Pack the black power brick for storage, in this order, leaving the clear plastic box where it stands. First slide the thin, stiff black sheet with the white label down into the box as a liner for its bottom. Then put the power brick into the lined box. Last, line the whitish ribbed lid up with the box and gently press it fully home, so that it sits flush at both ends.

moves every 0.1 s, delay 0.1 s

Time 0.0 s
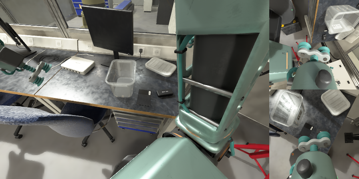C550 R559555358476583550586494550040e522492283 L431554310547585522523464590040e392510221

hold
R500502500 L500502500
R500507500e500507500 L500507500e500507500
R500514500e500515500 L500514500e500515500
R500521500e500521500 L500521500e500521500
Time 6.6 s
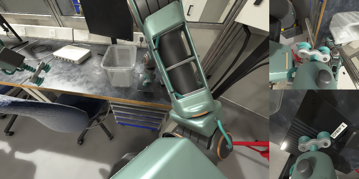C550 R526620369500600500578500563000e514508316 L431554310547585522523464590040e392511221

R507446500499498500500
R505446501499498499500
R501447503499498499500
R491449509
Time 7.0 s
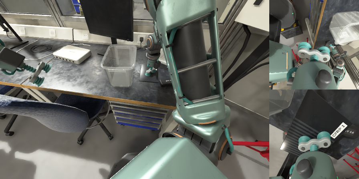C550 R528597369501600499576500565000e519499304 L431554310547585522523464590040e392511221

R481456515500498500500
R470468521500498499500
R461479526500498499500
R456490528500498500500
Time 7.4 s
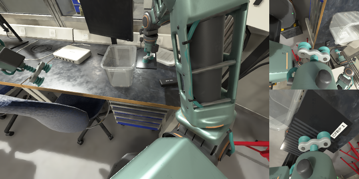C550 R519581376502600499574499567000e522498305 L431554310547585522523464590040e392511221

R454496528
R455499528500498501500
R455500528
R455501528500499500500
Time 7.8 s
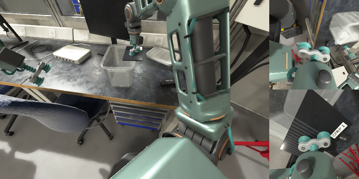C550 R499579388502600498572500569000e523504317 L431554310547585522523464590040e392511221

R458501526501499500500
R467501520
R476500514
R488500507500499501500
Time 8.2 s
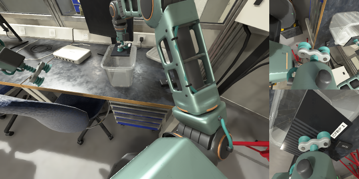C550 R483579398503600498572499570000e519514326 L431555310547585522523464590040e393511220

hold
hold
hold
R500511500
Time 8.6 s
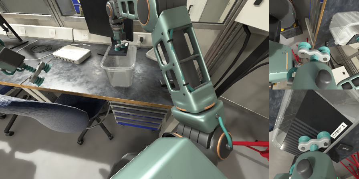C550 R481579399502600498571500570000e518515328 L431554310547585522523464590040e392511221

R501525500
R501537500e499507506
R501542500e500509510
R501544500e501512513
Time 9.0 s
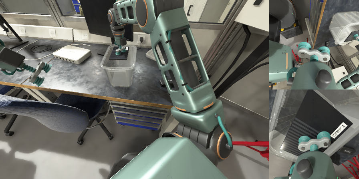C550 R481591399502600498571500570000e518518330 L431554310547585522523464590040e392510221

R501545500e501515515
R500544500 L500500500
R500544500
R500544500
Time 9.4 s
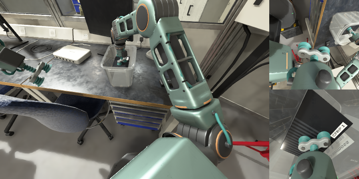C550 R482610399503600498571500570000e517525336 L431554310547585522523464590040e392511221

R500544499
R500540500
R500534500
R501524500
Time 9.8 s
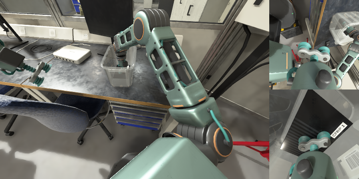C550 R482628399503600498571499571000e515534341 L431554310547585522523464590040e392511221

R501515500
R500511499
R500508500
R500505500
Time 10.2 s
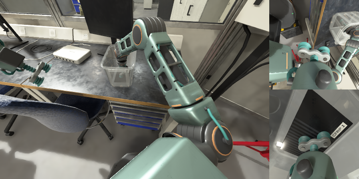C550 R482635399502600498571499571000e515537343 L431554310547585522523464590040e392511221

hold
hold
hold
R500501500499499499530
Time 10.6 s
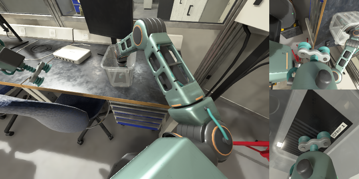C550 R482636399501600499571500571000e515537343 L431554310547585522523464590040e392511221

R500499500
R500494500
R500489500
R500482500
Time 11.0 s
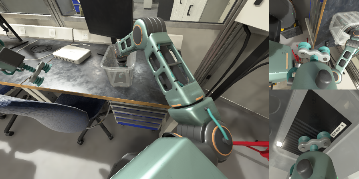C550 R482634399502600498570500571040e515536342 L431554310547585522523464590040e392511220

R500476500
R500465500
R500454500
R500448499
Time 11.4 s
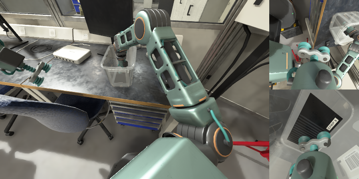C550 R482619399502600498570500571040e517528338 L431554310547585522523464590040e392511221

R500447499
R500446500
R501446500500501499500
R505448499501502499500
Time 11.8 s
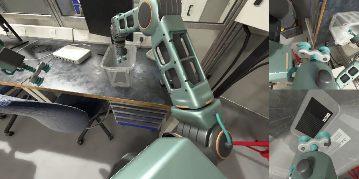C550 R482596399502600498571500571040e519519332 L431554310547585522523464590040e392511221

R512450497503502499500
R528464493506505499500
R542481490509509499500
R550495488511510500500
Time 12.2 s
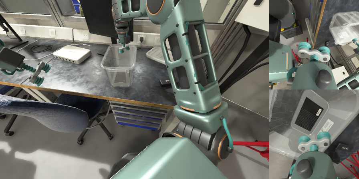C550 R493581397504600507576493565040e527507323 L431554310548585522523464590040e393511221

R552503487513511500500e532473473
R552507487513511500500e530478474
R551507487512510500500
R551507487512510501500
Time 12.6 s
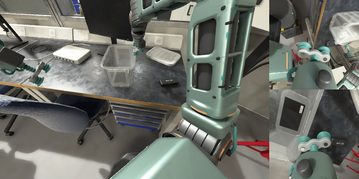C550 R515583391505597525585483550040e541497312 L431554310547585522523464590040e392511221

R552508487512510501500
R552508487513510502500
R552507488513510502500e521490477
R552507488513510502500e491489473
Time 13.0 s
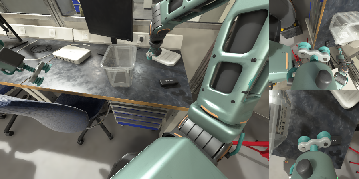C550 R537586385507590542592478533040e554492303 L431554310547585522523464590040e392511221

R551507487512510503500e476490474
R549508486511509504500e483495484
R548512487509509505500e496499496
R543521490501507505500e500504511
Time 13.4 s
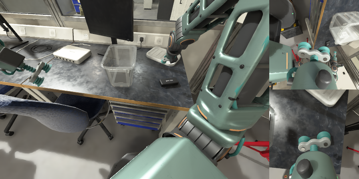C550 R559590379509583555597480515040e549490296 L431554310548585522523464590040e393511221

R531529494492505505500e497509525
R516530497485503504500e494512532
R504529499482501503500e498513532
R500527500481500503500e503514531
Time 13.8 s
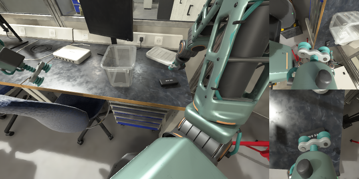C550 R567603377506592539598488513040e548494308 L431554310547585522523464590040e392511220

R501528499481499503500
R501528499482499503500
R500526500483500503500
R499519500487500503500
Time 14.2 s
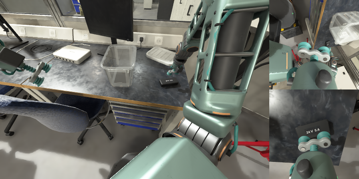C550 R567614377501599513599497516040e550502321 L431554310547585522523464590040e392511221

R500513500491500502500e511510514
R500506499e508506507
R500502499498500500500e503502502
hold
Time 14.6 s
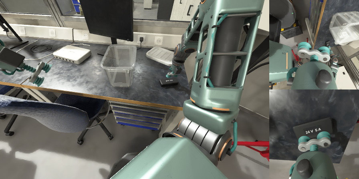C550 R567618377499600505599500516040e553505325 L431554310547585522523464590040e392511221

hold
R499510501501500500460
R499520502
R499523501500500500500
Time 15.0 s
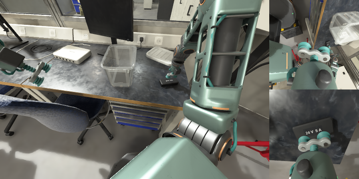C550 R567622378499600505599500516040e554507328 L431554310547585522523464590040e392511221

R499521501
R499516500
R499511500
R500509500
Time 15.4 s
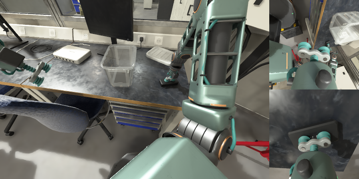C550 R567629378499600505599500516000e554510331 L431554310547585522523464590040e392511221

R500508501
R500506500
hold
hold
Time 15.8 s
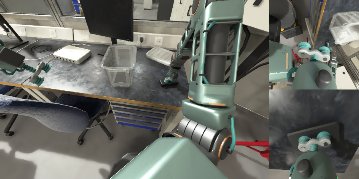C550 R567630378499600504599500516000e554512334 L431554310547585522523464590040e392511221

R500499500
R500490500
R499477501501499500500
R496466500500497500500
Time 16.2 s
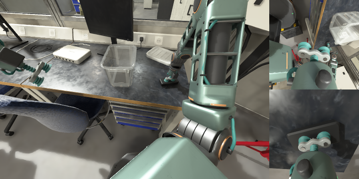C550 R566626378499600504599500517000e554509329 L431554309547585522523464590040e392510220

R484460503500492500500e485482479
R472459507499486500500e479484480
R465460509499483499500
R464460510500481499500
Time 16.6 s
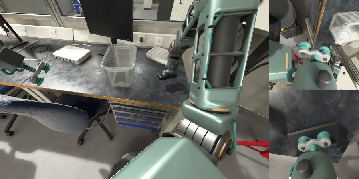C550 R556609381499600503594500534000e547502321 L431554310547585522523464590040e393511221

R464460509500481500500
R464460508499481501500
R465461509500481500500
R465462509500482500500
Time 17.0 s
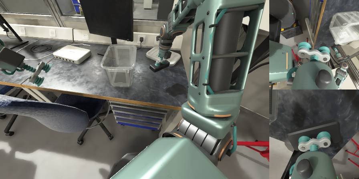C550 R541593385498600503581500559000e540498314 L431554310547585522523464590040e392511221

R463461509500482500500
R463461509500481501500
R463464510500481501500
R462470510499481500500
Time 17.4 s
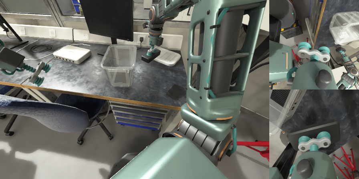C550 R527579388498600502564500577000e537497312 L431554310547585522523464590040e393511221

R460478510500481500500
R457485511500482501500
R454493512500482501500
R452499512500482501500
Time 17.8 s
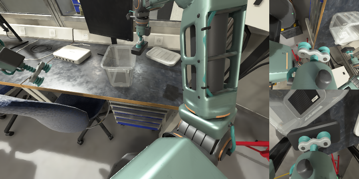C550 R509570393497600500540501591000e533500315 L431554310547585522523464590040e392511221

R453504512500482501500
R455506511500483501500
R463505508500486501500
R474503506501491501500
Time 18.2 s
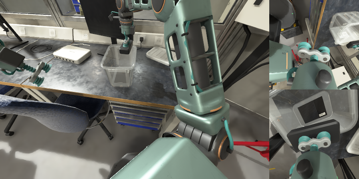C550 R488572398497600498513502599000e524510325 L431554310547585522523464590040e393511220

R488501503501496501500
hold
hold
hold
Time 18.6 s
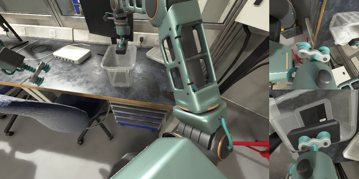C550 R484573399496600499510501600000e523511326 L431554310547585522523464590040e392511221

R500513500
R500528500500501500500
R500541500500502500500
R500547500e486512506
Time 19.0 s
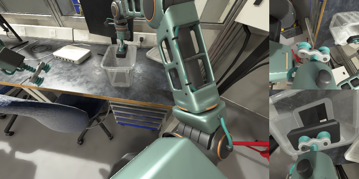C550 R484581399496600499511501599000e522512327 L431554310547585522523464590040e392511221

R501549500e484515507
R501549499
R501549499
R500548499
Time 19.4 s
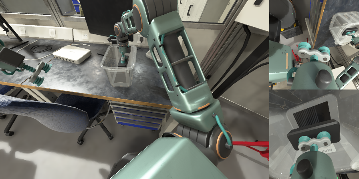C550 R485603399496600499512501599000e516519330 L431554310547585522523464590040e392511221

R500545500
R500542499
R500531499
R500521499
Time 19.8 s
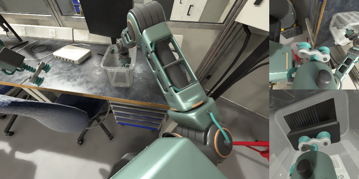C550 R485622398497600499512501599000e511527334 L431554310547585522523464590040e392511220

R500513500
R501510500
R501504500
hold
